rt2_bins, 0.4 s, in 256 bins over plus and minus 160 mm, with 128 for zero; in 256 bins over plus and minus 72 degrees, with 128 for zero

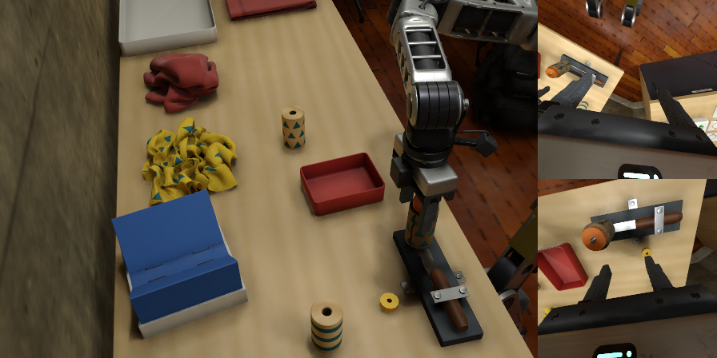R 484 -82 177, 1 0 -100, 23 97 0, 56. L 306 153 352, 0 0 -100, 0 100 0, 110. Base. Camera 917 348 846, -28 -65 -71, -88 46 -7

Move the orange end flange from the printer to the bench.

0 90 104 125 128 128 124 125 128 128 128 128 128 128 0 128 128 128
